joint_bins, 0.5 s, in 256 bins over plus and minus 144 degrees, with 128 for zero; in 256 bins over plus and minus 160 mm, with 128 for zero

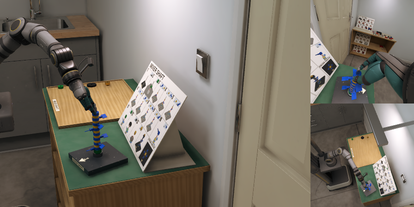R joints 4 48 -68 83 50 33 37, 445 -465 200, 49 -11 -87, -24 -97 -1, 15, tips 13 19 105, 13 56 106, 5 37 57. Torso joints 506. Base. Camera 212 -1771 760, 30 87 -38, 94 -33 0

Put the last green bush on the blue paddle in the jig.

109 116 117 147 123 122 125 110 127 120 128 128 139 127 128 128 133 128 128 128 128
